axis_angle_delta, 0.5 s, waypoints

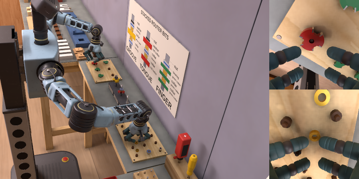R 435 -366 14, 2 17 -98, -100 10 0, 12, tips 19 -15 108, 19 14 107, -19 14 107, -19 -14 107. L 381 369 41, -13 -12 -99, 67 -74 0, 32, tips 19 24 109, 19 -25 109, -19 -24 109, -19 24 109. Base. Camera 6 -1347 1044, 31 76 -57, 94 -32 9

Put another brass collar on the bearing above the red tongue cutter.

right position: 0.0 0.0 -0.2; rotation: -0.08 -0.91 -0.41 0.1; gripper: 1.4; thumb: 0.0 -0.1 0.2; index: 0.0 0.1 0.2; middle: 0.0 0.2 0.2; ring: 0.0 -0.2 0.2
left position: 0.0 0.0 0.0; rotation: -0.99 -0.15 -0.02 0.1; gripper: 3.2; thumb: 0.0 0.0 0.0; index: 0.0 0.0 0.0; middle: 0.0 0.0 0.0; ring: 0.0 0.0 0.0
